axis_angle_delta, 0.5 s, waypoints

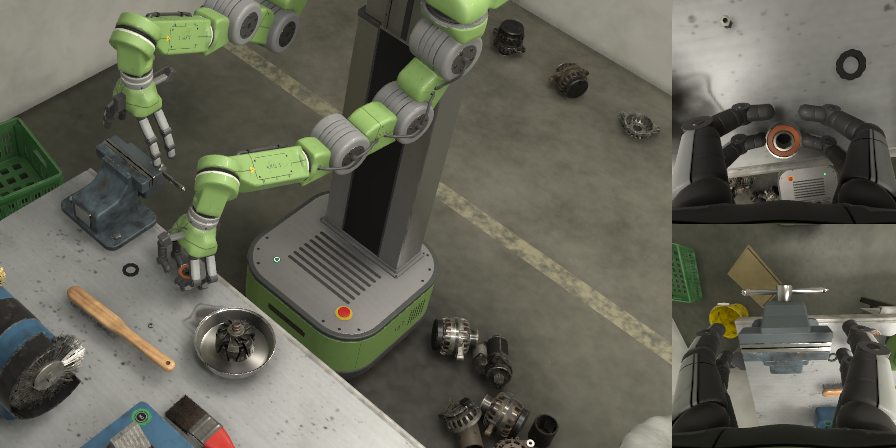R 624 -122 163, 0 0 -100, 0 100 0, 126, tips 18 -74 147, 18 74 147, -18 74 147, -18 -74 147. L 720 104 7, 32 -5 -95, -16 -99 0, 22, tips 18 21 128, 18 -17 127, -18 -26 130, -18 27 130. Camera 1573 1039 1596, -55 -38 -74, -67 74 12

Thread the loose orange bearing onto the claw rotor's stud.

right position: 0.0 0.0 0.0
left position: 0.8 5.2 4.9; gripper: 2.2; thumb: 0.0 0.0 0.0; index: 0.0 0.1 -0.1; middle: 0.0 1.0 -0.3; ring: 0.0 -1.0 -0.3
